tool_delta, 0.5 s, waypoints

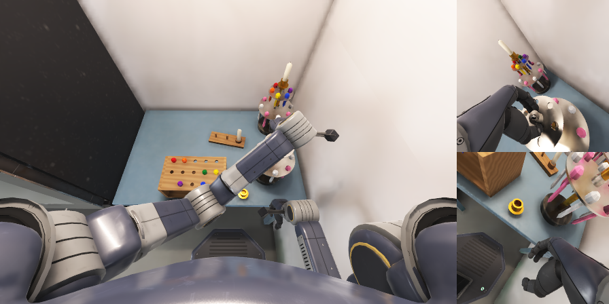R 189 722 113, -1 91 -42, 0 42 91, 41, tips 15 19 124, 24 75 126, 7 74 125, -10 40 66, -22 39 60. L 194 510 354, 3 100 1, -16 2 -99, 28, tips 14 -23 124, 24 -64 126, 6 -67 126, -10 -43 56, -22 -41 51. Base. Head 0 59. Camera 786, 0 86 52, 100 0 0

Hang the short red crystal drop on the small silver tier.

R501500500500500500501t500499500m500500500r500500499l501500499 L462506475500500500513t501505500i500491500m500494500r501502508l501502507 B500500500 E499499
